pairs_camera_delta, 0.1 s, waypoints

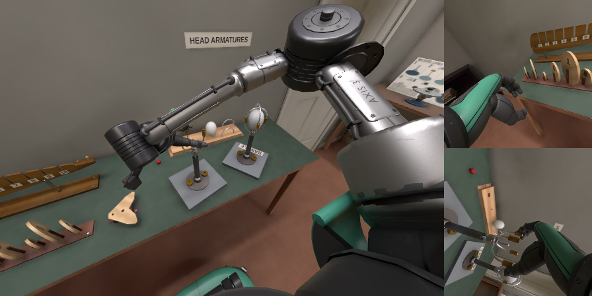R -84 -39 447, 65 6 76, -60 -58 56, 81, tips 15 -2 125, 24 97 125, 6 90 126, -10 43 56, -22 42 51. L -642 396 184, -20 40 89, 90 43 1, 35, tips 15 -22 124, 24 -72 125, 6 -72 126, -10 -40 66, -22 -39 60. Base. Head -27 38. Camera 548, 5 -72 -69

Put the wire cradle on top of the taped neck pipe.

R: position x=-1 y=+0 z=+0 rotation rx=+0.0 ry=-0.3 rz=-0.5 grip=-14 thumb thumb_x=+1 thumb_y=+10 thumb_z=+1 index index_x=+0 index_y=-9 index_z=+2 middle middle_x=+0 middle_y=+1 middle_z=+0 ring ring_x=+0 ring_y=+0 ring_z=+0 little little_x=+0 little_y=+0 little_z=+0 | L: position x=+1 y=+0 z=+1 rotation rx=-0.2 ry=+0.1 rz=-0.1 grip=-1 thumb thumb_x=+0 thumb_y=+0 thumb_z=+0 index index_x=+0 index_y=+0 index_z=+0 ring ring_x=+0 ring_y=+0 ring_z=-1 little little_x=+0 little_y=+0 little_z=-1 | base forward=+0 left=+0 turn_left=+0.0 | head pan=+0.5 tilt=+0.0
